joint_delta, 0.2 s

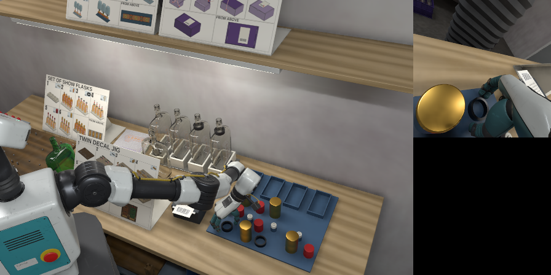R joints -15 62 49 106 -86 -138, 114 -598 24, 0 0 -100, 5 100 0, 57, tips 15 10 124, 23 83 125, 6 83 126, -10 40 66, -21 39 60. Torso joints 451. Base. Camera -814 -241 1328, 72 -24 -65, -38 -92 -8

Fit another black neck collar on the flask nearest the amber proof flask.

R508497493493496498490t500505500i500495500m500495500r500500500l500500500 B500500500
